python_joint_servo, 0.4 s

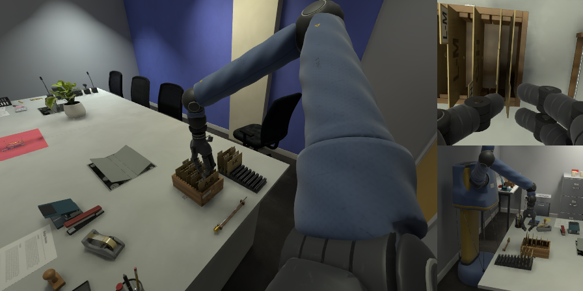R joints -40 130 22 113 -58 19 -46, 654 -486 941, -5 -2 -100, -99 -10 6, 12, tips 0 -18 176, 15 17 178, -15 17 178. Torso joints 650. Base. Head -44 31. Camera 120 -69 1489, 61 -60 -52, -70 -72 0
arm.servo_j([-0.704, 2.273, 0.389, 1.974, -1.020, 0.331, -0.810])
arm.gripper.move(0.012)
arm.move_thumb(0.000, -0.018, 0.176)
arm.move_index(0.015, 0.017, 0.178)
arm.move_middle(-0.015, 0.017, 0.178)
torso.move(0.650)
base.move(0.000, 0.000, 0.000)
head.move(-0.773, 0.536)

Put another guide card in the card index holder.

arm.servo_j([-0.642, 2.206, 0.292, 1.842, -1.060, 0.371, -1.017])
arm.gripper.move(0.019)
arm.move_thumb(0.000, -0.022, 0.176)
arm.move_index(0.015, 0.020, 0.178)
arm.move_middle(-0.015, 0.020, 0.178)
head.move(-0.772, 0.536)
